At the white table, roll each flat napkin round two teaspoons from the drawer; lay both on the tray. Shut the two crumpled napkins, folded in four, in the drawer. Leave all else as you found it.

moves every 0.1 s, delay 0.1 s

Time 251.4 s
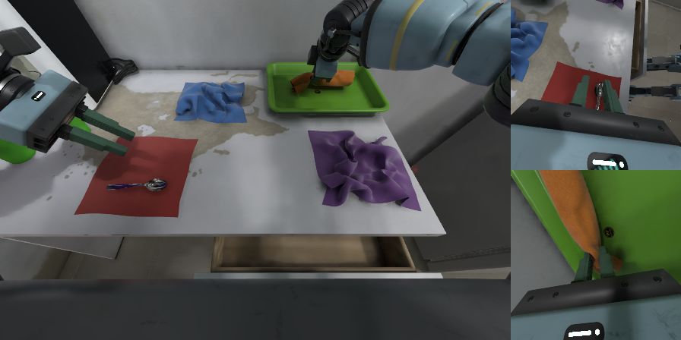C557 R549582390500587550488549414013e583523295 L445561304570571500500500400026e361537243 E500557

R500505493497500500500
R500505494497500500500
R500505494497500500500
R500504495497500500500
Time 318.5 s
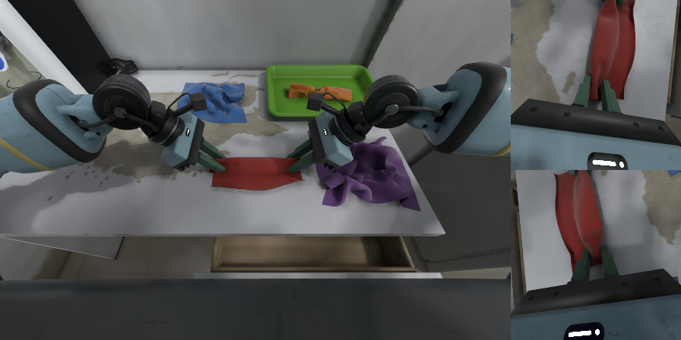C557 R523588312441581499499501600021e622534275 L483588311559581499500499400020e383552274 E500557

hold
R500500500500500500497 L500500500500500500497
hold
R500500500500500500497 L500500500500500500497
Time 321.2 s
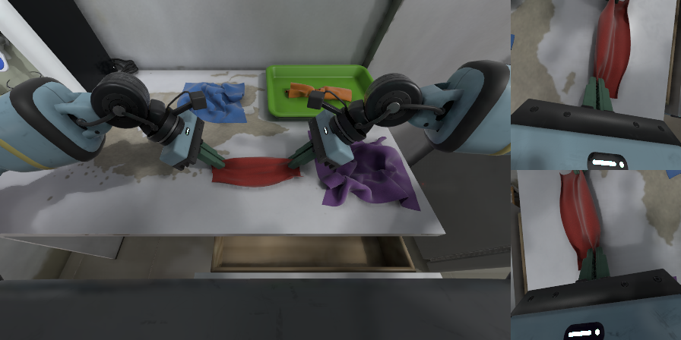C557 R523587312441580499499501600004e622533275 L483587311559581499500499400003e383551274 E500557

R500493500 L500492500
R500492500 L500492500501500500500
R500492500 L500492500
R500492500 L500492500
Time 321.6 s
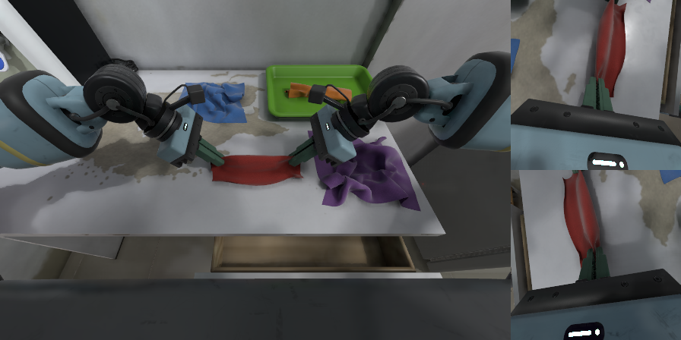C557 R523584312441581500500500600004e622531275 L483583311559581500500500400003e383550274 E500557

R500492500 L500493500500499500500e499493501
R500494500 L500494500
R500495500 L500495500
R500496500 L500496500
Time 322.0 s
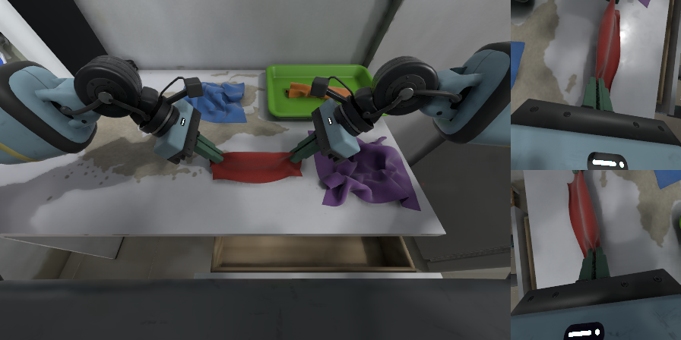C557 R523581312441581500500500600004e623530275 L483580311559581501501500400003e383548274 E500557

L500497500
R500499500
hold
hold
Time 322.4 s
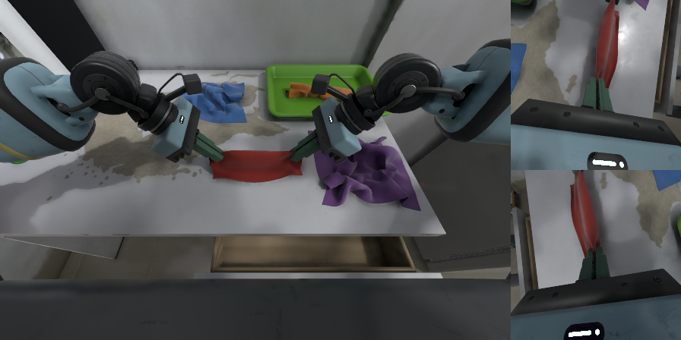C557 R523580312441581500500500600004e623530275 L483580311559581501501500400003e383547274 E500557

hold
R501498501 L500498501
R501495501501500500500 L501496502501500500500
R502492503502500500500 L502492503502500500500
R503488504502500500500e501492498 L503489504502500500500
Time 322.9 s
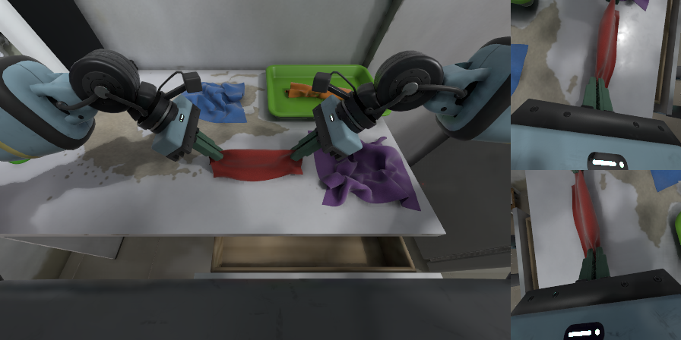C557 R523578312441581501500499600004e623529274 L483578311559581501501501400003e383547275 E500557

R504485505503500500500 L504485506503500500500
R506483507504499500500 L506483508504500500500
R509484510504499500500 L509484511505500500500
R513486514505500500500 L513486515505500500500
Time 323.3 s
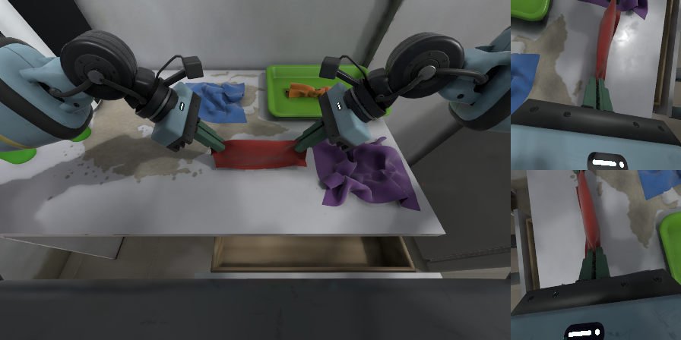C557 R526572315441581505499494600004e624526273 L485572314559581505501506400003e386544278 E500557

R517490518505500500500 L517490518505500500500
R520493520505500500500 L520493519505500500500
R521494520505500500500 L521495520506500500500
R521494520506500500500 L522495521506500500500
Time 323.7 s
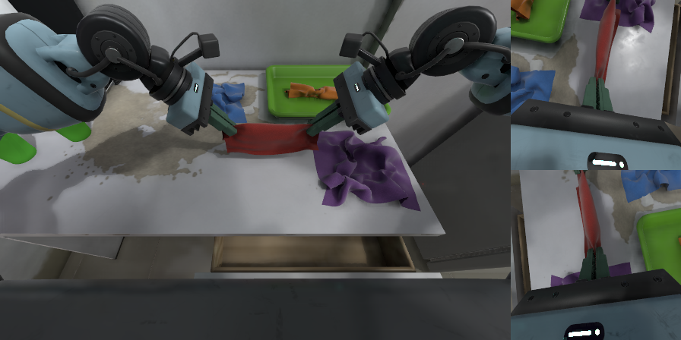C557 R533568323441580511499486599004e627527270 L493568322559580511500514401003e394542284 E500557

R521495521506501500500 L521494521506500500500
R521495521506501500500 L521494520506500500500
R521495521505500500500e504498495 L521495520506500500500
R521496521505500500500 L520496521505500500500
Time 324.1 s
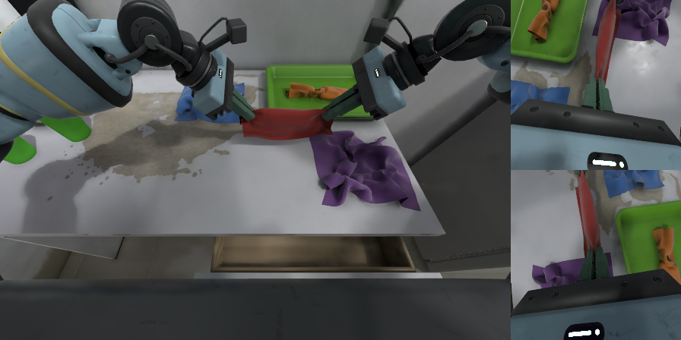C557 R543565332441579518500478597004e629527267 L503565331559579518500522402003e404541289 E500557

R520497522506500500500 L520497522505500500500
R519499522505500500500 L519499522505500500500
R519500523505500500500 L519499523506500500500
R519500524505500500500 L518500524506499500500
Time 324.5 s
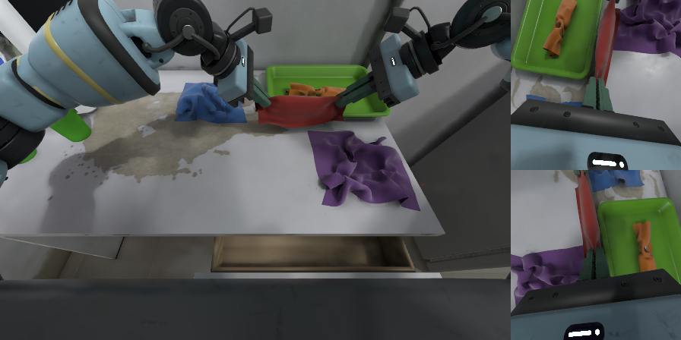C557 R552564342441577524499470596004e629529267 L512565341559578524500529404003e414540293 E500557

R518500524505500500500 L518500523505499500500e520495506
R518500523505500500500 L518499523505500499500
R519500523505501500500 L518500523505500500500
R519499524505501500500 L518500523505500500500
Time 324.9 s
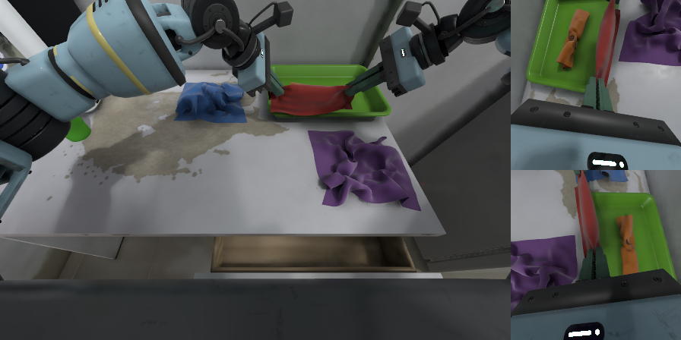C557 R560564352441575529499463593004e628530269 L520564352559575530500536407003e424538296 E500557

R518500523505500500500 L518500523505500500500
R518501523505500499500e494500507 L518500523505500500500
R517503522505500499500e494500506 L516502522505500500500
R514505519505500500500 L514505520505499500500
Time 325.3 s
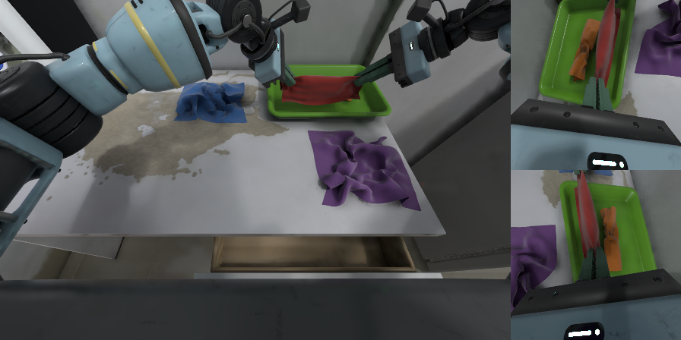C557 R568564363441573535499457590004e626531272 L528565362559573534500543410003e436538297 E500557

R509511516504500500500 L509511515505499500500
R506515513503501500500 L505515512504500500500
R503513509503501500500 L503514510503500500500
R502511507503500500500 L502512507502500500500
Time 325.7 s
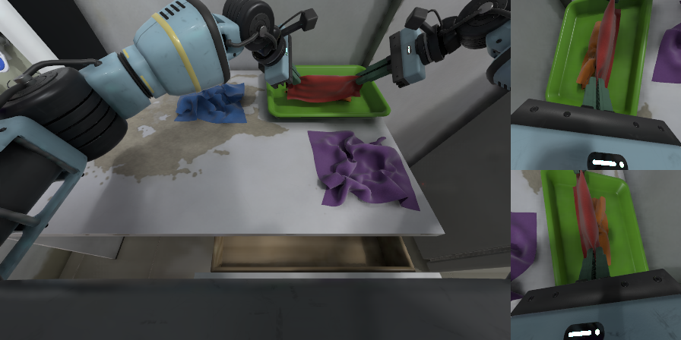C557 R572570369441571538499452588004e624535274 L532570369559571539500548412003e441541297 E500557

R502508505 L501508504
R501505503501500500500 L500505503501500500500
R500502501
hold
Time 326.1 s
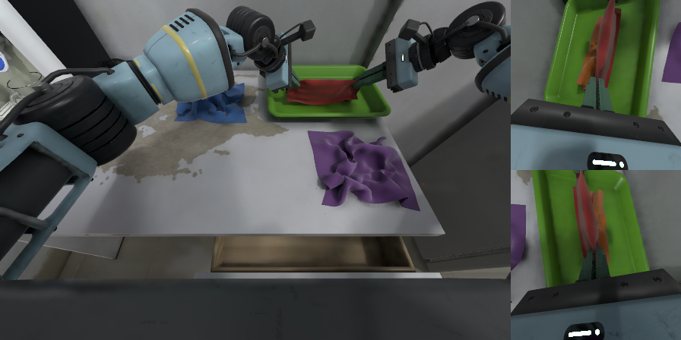C557 R572573371441570540499450587004e623537274 L532573370559570541500550413003e443542297 E500557

L500500500
hold
hold
R501500499 L500500499
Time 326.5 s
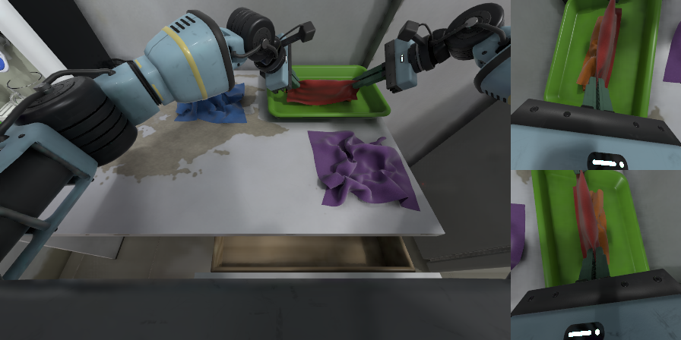C557 R572573371441570540499450586004e623537274 L532573371559570541500550413003e443542297 E500557

R501501498 L500501498
R500502497 L500502497
R500503495 L500503495
R500504494 L500504494
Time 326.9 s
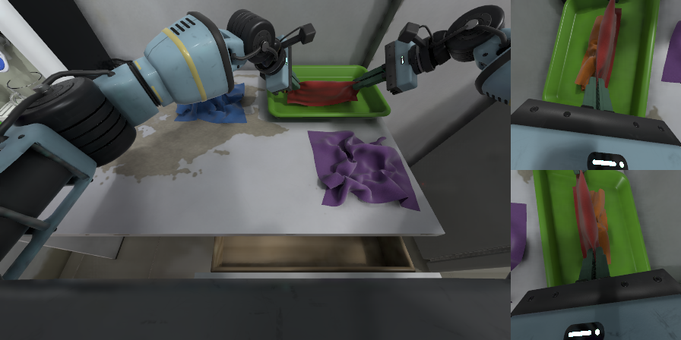C557 R573574370441570540499450586004e624537273 L532574369559570541500550413003e441543297 E500557

R500505493 L500504493
R501506492499500501500 L500505492499500500500
R501506492498500501500 L500506492
R500506493498500500500 L500507493498500500500
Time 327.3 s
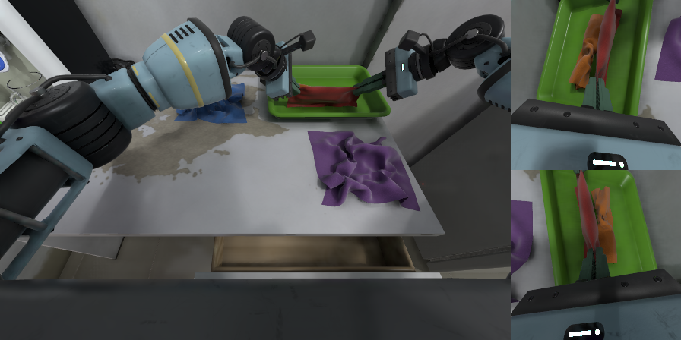C557 R573576367441570539500451587004e626538271 L532576366559570540500549413003e439544297 E500557

R500506493498500500500 L500507493497500500500
R500506493497500500500 L500507493497500500500
R500506493497500500500 L500506493498500500500
R500506495497500500500 L500506495497500500500
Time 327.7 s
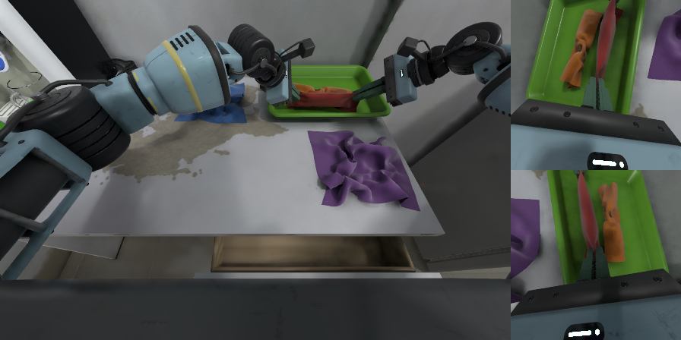C557 R573579364441572537500455589004e628538270 L532579363559572537500546411003e438546297 E500557

R500506496497500500500 L500505496497500500500
R500505497497500500500 L500504497497500500500
R500504497497500500500 L500504497497500500500
R500504498497500500500 L500504498496500500500
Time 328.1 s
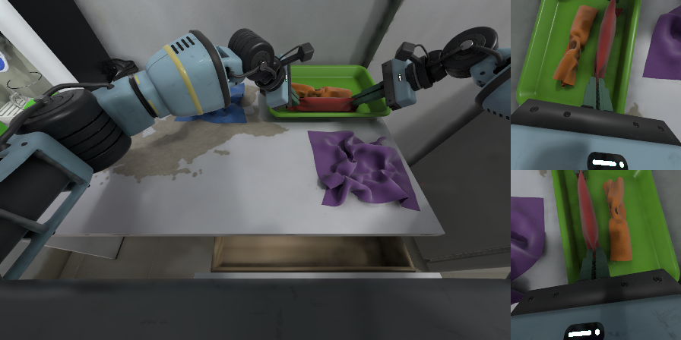C557 R573581362441574533500459591004e627539270 L532581361559574534500541409003e438547297 E500557

R500505498497500500500 L500505498496500500500
R500504498496500500500 L500505498497500500500
R500504498497500500500 L500504498498500500500
R500503498498500500500 L500503498498500500500
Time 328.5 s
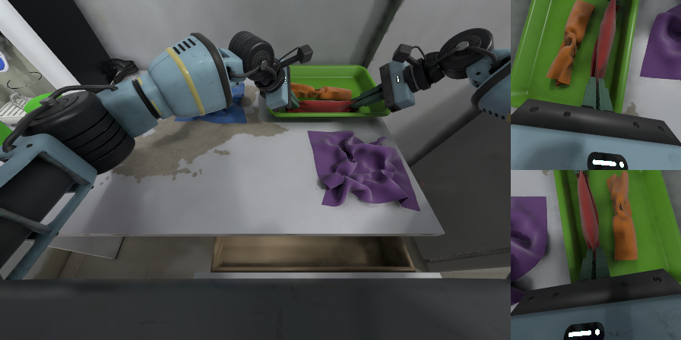C557 R573583361441575530500463593004e626539271 L533583360559575530500537407003e439547297 E500557

R500503498498500500500 L500503498498500500500
R500502499498500500500 L500502499498500500500
hold
hold
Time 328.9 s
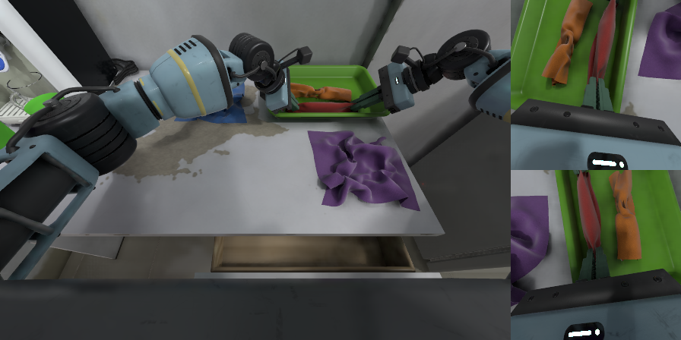C557 R573584361441576527500466594004e626539271 L533584360559576528500534406003e440548296 E500557

L500500500
hold
hold
R500500500499500500500 L500501500499500500500
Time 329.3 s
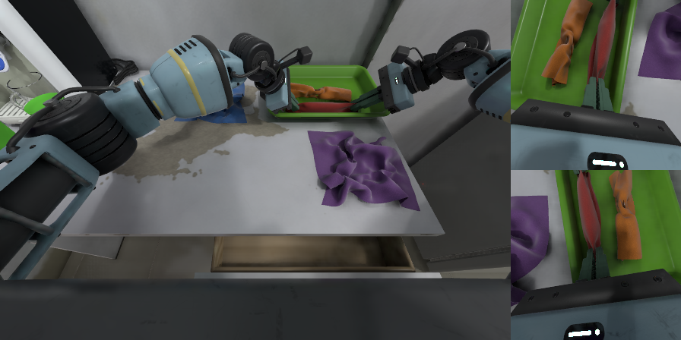C557 R573584361441576528500466594004e626539271 L533584360559576528500535406003e440548296 E500557

R500501500498500500500 L500501500498500500500
R500501500498500500500 L500501500497500500500
R500501500497500500500 L500501500496500500500
R500502501496500500500 L500501500496500500500
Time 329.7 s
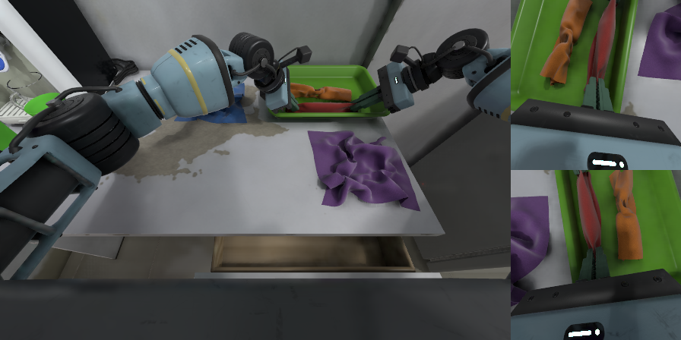C557 R573585361441577525500469595004e625539273 L533585360559577525500530405003e441548296 E500557

R500502501495500499500 L500502501496500500500
R500502500495499499500 L499503501495500500500
R500502501495500500500 L499502500495500500500
R500502501495500500500 L500501500495500500500
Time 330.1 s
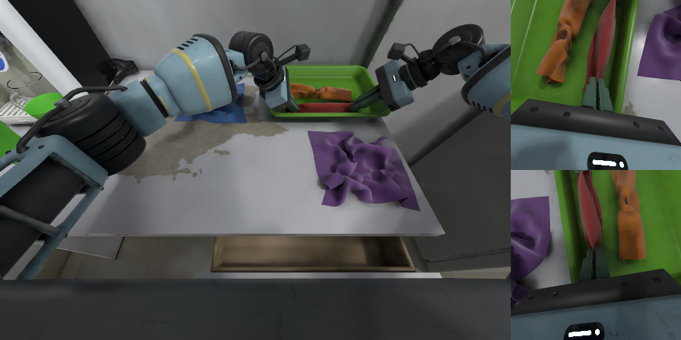C557 R573585361441579519500476597004e622539276 L532586360559578519500524403003e444548296 E500557

R500502500496500500500 L500502501495500500500
R500502500496500500500 L500502501496500500500
R500502501496500500500 L500502500496500500500
R500501501497500499500
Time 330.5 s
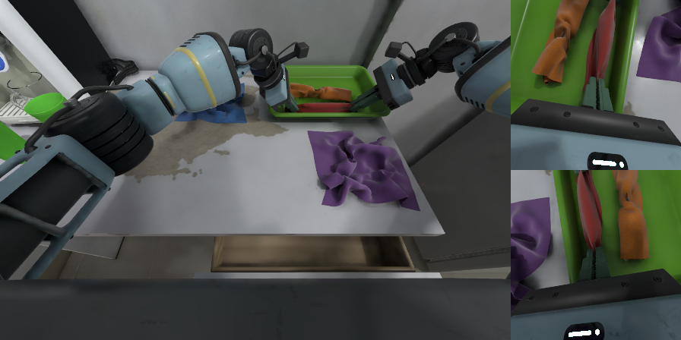C557 R573586361441580514499483598004e619539278 L532586360559580514500517401003e448547296 E500557

L499501501498500500500
R500501500499500500500
hold
hold
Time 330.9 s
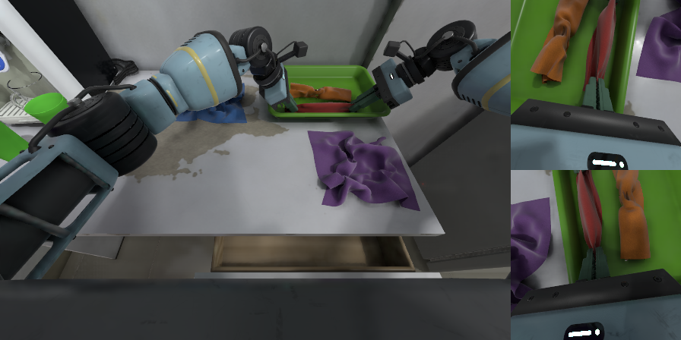C557 R573586362441580512499484599004e618539279 L532586361559580512500515401003e448547296 E500557

hold
R500501500500500500524 L500500500500500501525
hold
hold
hold
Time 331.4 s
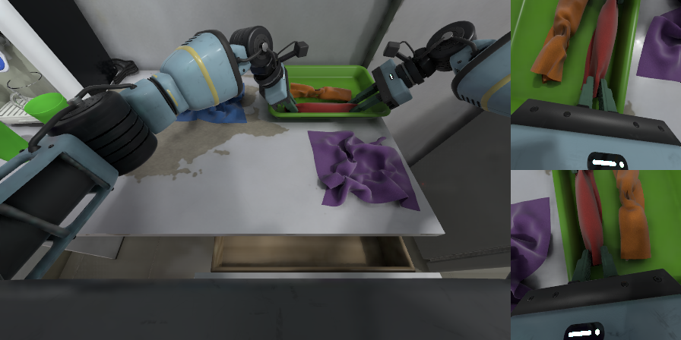C557 R573587361441580512499484599028e618539279 L532587361558580512500515401025e449547296 E500557

R500499500
hold
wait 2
R501498500 L499499500
R502496500 L499496501
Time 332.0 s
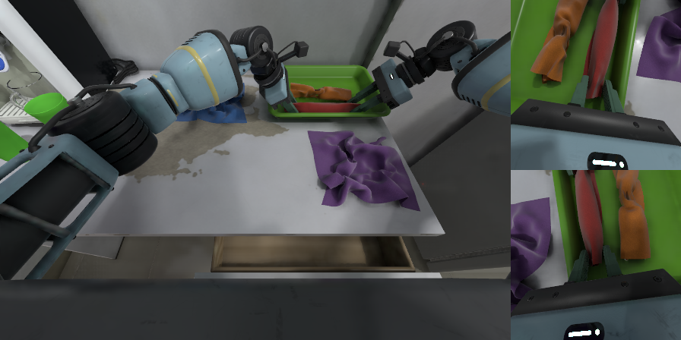C557 R573586361441580512499484599028e618539279 L532586360558580512500515401028e449547296 E500557

R503493500 L498493501
R503490500 L497490500
R504487499 L495487500501499499500
R505486498e503490499 L495485500
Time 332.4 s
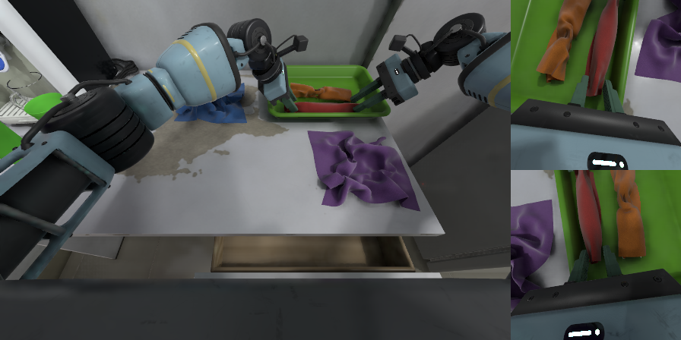C557 R574582361441580512499484599028e619537278 L531582361559580513501516401028e446545296 E500557

R504485496 L495485497500500500500
R504483494 L497484493
R503483492 L497483492
R502484491 L498484492
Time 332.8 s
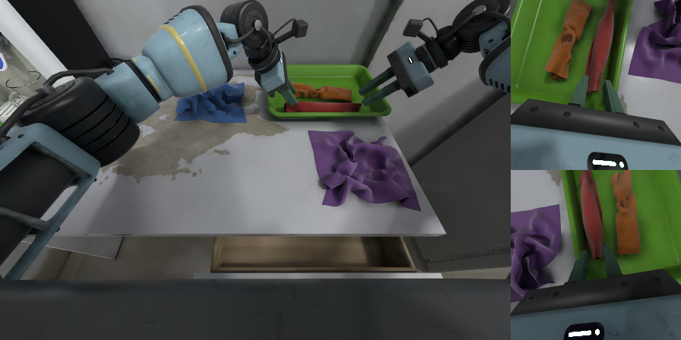C557 R576574359441580512499484599028e622533276 L529574358559580513501516401028e442542297 E500557

R502484492 L498485492
R502486493 L498486492
R502488493 L498488494
R502490494 L499490495
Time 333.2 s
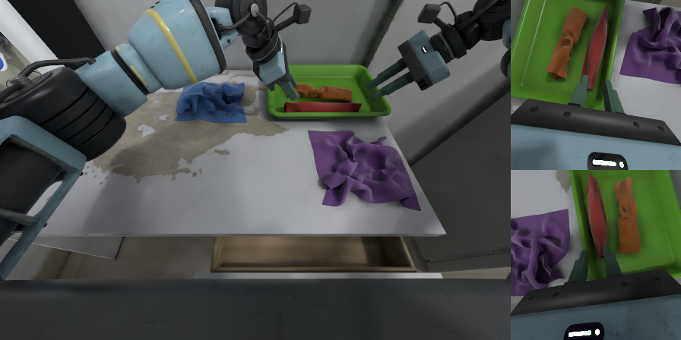C557 R577568355441580512499484599028e624530273 L528568355559580513501516401028e439539297 E500557

R501493496 L499493496
R501496498 L499495498
R500498499 L500498499
R500499500
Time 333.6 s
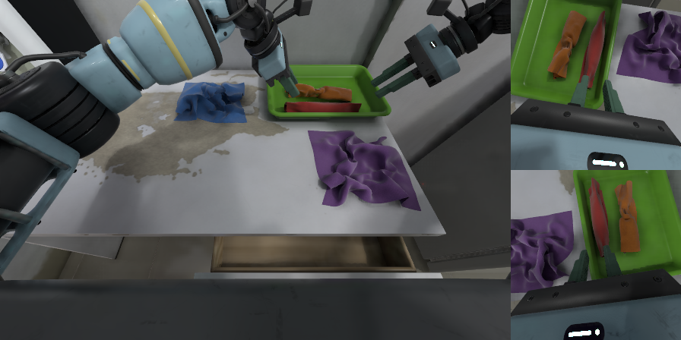C557 R577566354441580512499484599028e625530272 L528566354559580513501516401028e438538297 E500557

hold
L500500500
R499500500500500500497 L499500500500500500497
R495500500 L496500500
R490500499499500499497 L491500500499500500497
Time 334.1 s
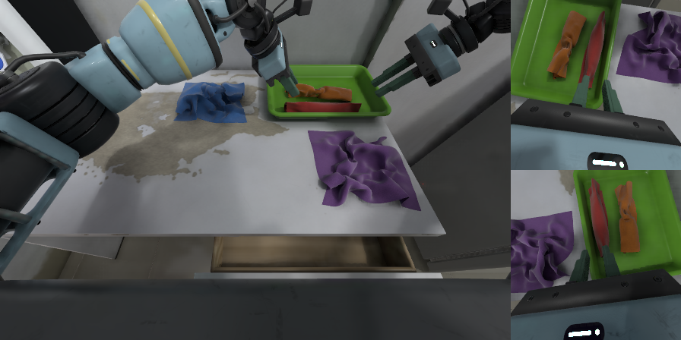C557 R576566354441580512499484599025e625530272 L527566354559580513501516401025e437538297 E500557

R482500499 L483499500498500501500
R474500499499500499500 L476499499
R466499499498500498500 L470499499498500501500
R461499499497500498500e486492511 L463500499497500502500
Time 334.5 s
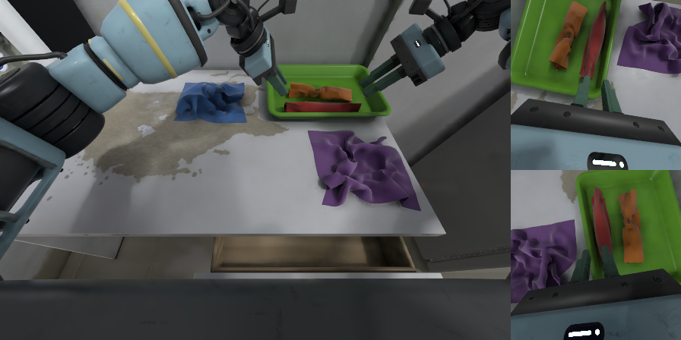C557 R565566354443581510499487599022e622529275 L517566353558581511501513401022e429539297 E500557

R457500498497500498500 L460500499497500502500
R455500498497501498500 L459500499496500502500
R453499498497500498500 L457500499496500502500
R454499499497500498500 L457499499497500502500
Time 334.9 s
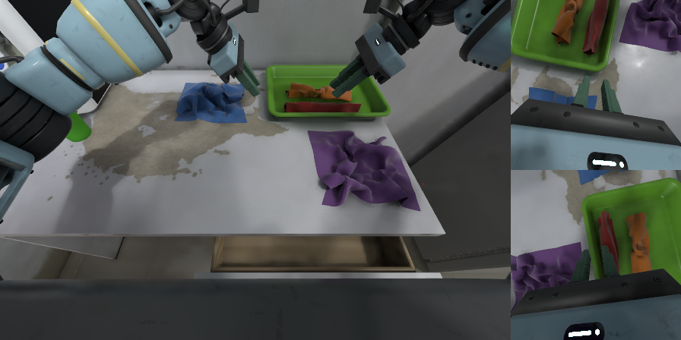C557 R546566353446584506499492600022e613526282 L499566353555583507500508400022e417539294 E500557

R454499498497500498500 L458499498497500502500
R454499498497500498500 L458499499496500503500
R455499498497501498500e470491514 L458499499496500503500
R454500498497501498500 L458499499497500502500
